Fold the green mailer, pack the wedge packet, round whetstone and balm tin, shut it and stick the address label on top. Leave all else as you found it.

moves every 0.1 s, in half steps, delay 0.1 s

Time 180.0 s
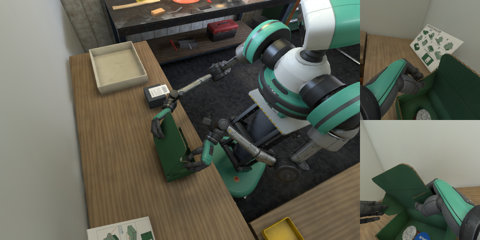C556 R487677350523536410418457462007t515537623i520558625m504559623r488564621l472559609e560674454 L511679317419555481481504598000t516460624i522448626m505448625r488450619l473451610e616679313

R514514502493488517500t503522491i500481493r500498500 L505524506498502505500
R506508499t503523490i500480492m500497499r500498500
hold
Rt503525489i502479491r500498500
Rt504526488r500498499
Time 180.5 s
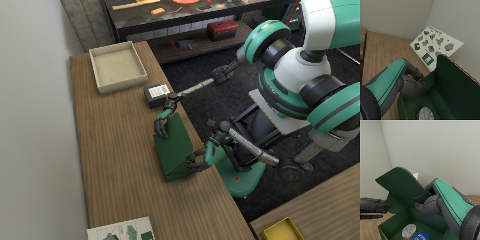C556 R490678351525534409427445460007t513537623i516557625m504559623r488561621l472558608e563677450 L513683318416550480480505598000t516460624i522448626m505448625r488450619l473451610e620680312

Rt505527487i503478490m500497499r500498499 L496504502t500485494i498511495m500503498
L497504499t499500500i500501500m500501500
R501506497 L504502500t500501500i500499500m500499500r500499500l500499500
Rt501527487i497480491 L515498499t500502500i500499500m500498500r500498500l500498500
L530490503501504497500t500502500i500499500m500498500r500497500l500497500
L548482508500506496500t500502500i501494501m500497500r500496500l500496500
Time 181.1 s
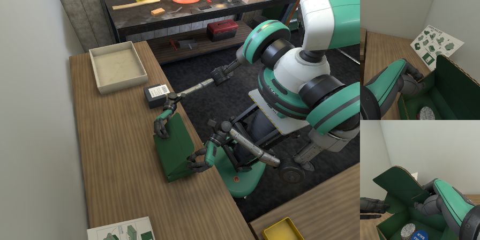C556 R490679351525534409426446459006t517537623i523557625m504558623r488559620l472558608e563677450 L515683318416551481481505598002t516464624i522447626m505446625r488449619l473450609e621681312

L548478508498512490500t500507500i501486500m500491500r500490501l500489500
L534478502494520483500t499513499i499486498m500487500r500490501l498482500
R503504501500498504500 L516480497493528477500t499513499i499486498m499488500r500489502l499487500
R506508504499496512500 L509482496492530475500t499506500i499492499m499492500r500490501l500492500
R511514504497494517500t500526488i498478490 L509482496492532475500r500493501l501494500
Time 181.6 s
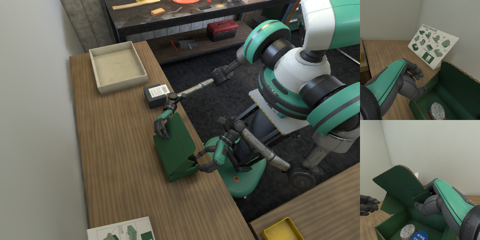C556 R490679351525534409428444459006t516537623i522558626m504559623r488559620l472558608e564677450 L524678319422562492498510600029t515477624i522433625m504433625r488436621l472433610e628680306

R512516506498492519500 L509482496492532475500t500498501i499499500
R512516506498492519500 L510482498493532472500
R509518505498494519500 L509482496493530472500
R504518505499494516500 L507482497492530475500e493476461
R502514504 L507482497492530475500
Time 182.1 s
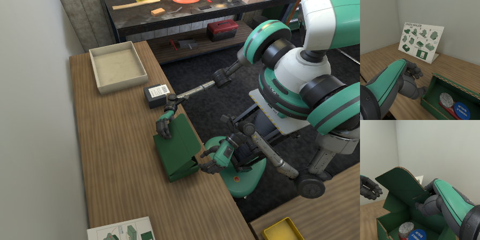C556 R493681352524535410440433458006t514537623i517558625m504559623r488559620l472558608e565678447 L527674319437578507527513595031t515476625i521431625m504431625r488431621l473428610e629676297

L507482497494530474500
Ri502477490 L505482497494532474500
L505484497494532474500
L506484499492532475500
L508484498492530475500
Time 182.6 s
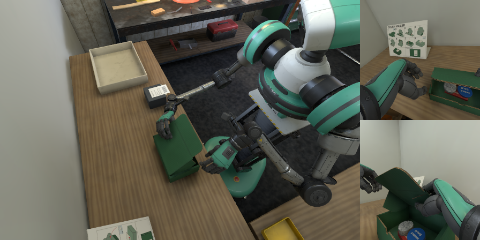C556 R493682352524536410442431457007t516537623i522558625m504559623r488559620l472558608e565679446 L530671319459590517555509583030t515476625i521431625m504431625r488431621l473428610e627670289

Rt499526488i497479490 L508482498492530475500
L506482499494530474500
L506484499494530474500
Rt497528487i492483492m501498499 L508484498494532474500
L509484500492532475500
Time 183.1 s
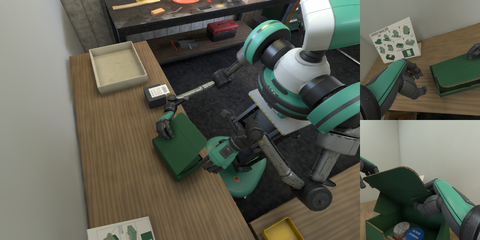C556 R493683352524536410441432456006t518535624i529555625m504558623r488560620l472559609e565679446 L532667319482597519574501568030t515476625i521431625m504431625r488431621l473428610e621665285

Ri492483492r500499500l501499500 L509484500492530475500
Ri495480491m500497499l502499500 L507484501494530474500e466466485
Rt499528487i495477490m500494499 L504484503494532474500e468452475
L504482505492532475500e468440469
L496478524493528477500e454434478
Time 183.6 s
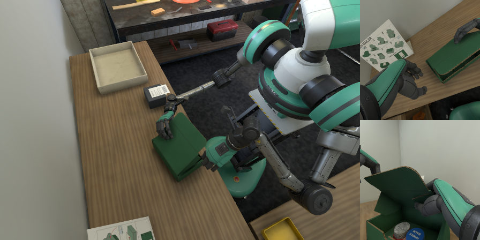C556 R493683352525536410442432456006t515536623i524556626m504559624r488560620l473559609e565679446 L536663319511599513589485543030t515476625i521431625m504431625r488431621l473428610e613657281

L482472555496520482500e432430492
L466466583498512490500e418428510
L458466593500506496500e417428522
L456470594e423426528
L454478590e429424532
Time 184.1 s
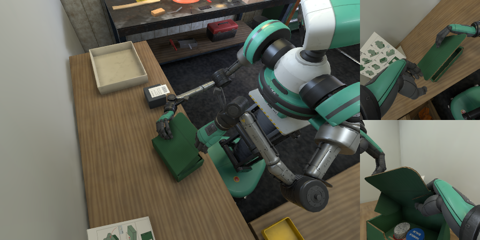C556 R493682352525536410442431456006t515536623i523556626m504558624r488560620l473559609e565678446 L530656335523597507592476531030t515476625i521431625m504431625r488431621l473428610e597640281

L451490583e436440542
L446506572e446468550
L442522565e453492555
L442530561
Rt501529487i496477489r501498500l499500500 L454524548
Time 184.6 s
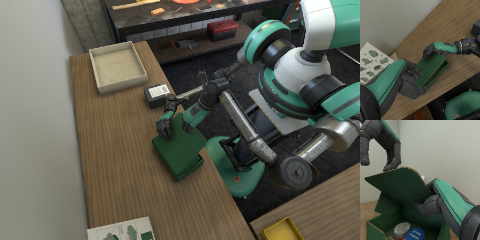C556 R493683352525536410442431456006t515536623i523556626m504558624r488560620l473559609e565678446 L518656354524597508592475531030t515476625i521431625m504431625r488431621l473428610e581628292

L475512527
hold
hold
hold
L499500498
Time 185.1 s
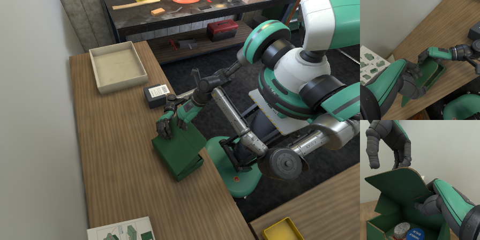C556 R493682352525536410442431456006t515536624i522556626m504558624r488559621l472559609e565679446 L513659359523597508592476531030t515476625i521431625m504431625r488431621l473428610e577628298

hold
L499500498
L496500497
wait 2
L500500500
hold
Rt501527487i497478489m500495497l501499500 L499500503500498500500
Rt501525489i497479490 L494500512500486500500e492486511
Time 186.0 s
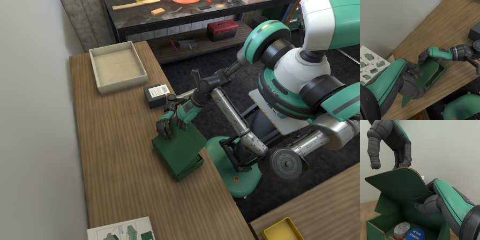C556 R493682352525536410442431456006t515536624i522556626m504558624r488559621l472559609e565679446 L513659359523597508592476531030t515476625i521431625m504431625r488431621l473428610e577628298

Rt501523490i497480491m500496498 L491500522500476500500e483472521
Rt501522491i497481491 L488500530500470500500e480464527
Rm500497499 L490502529498470501500e482466526
Rt499522491i493481491m500498499r499499500l499500500 L500508524496480506500e488482517
L512516516495492509500e497498504
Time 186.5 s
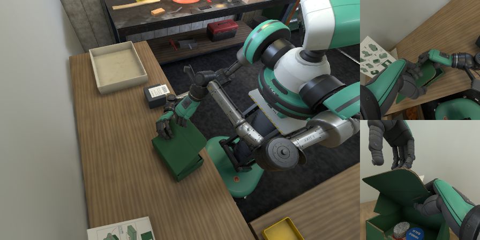C556 R493683352524536410441432456006t517535624i528554625m504558624r488559621l474559609e565678446 L511659364520597512583476550030t515476625i521431625m504431625r488431621l473428610e574622303

Rt498522492 L519524513493498512500
Rt501521492i498482492l501499500 L519530511492500515500
Rr501498499 L517538512486500522500
Rt504522492i501484493l500499500 L516544510481500529500
Rt506522492i504486494m500499500l499499500 L513546509478500533500
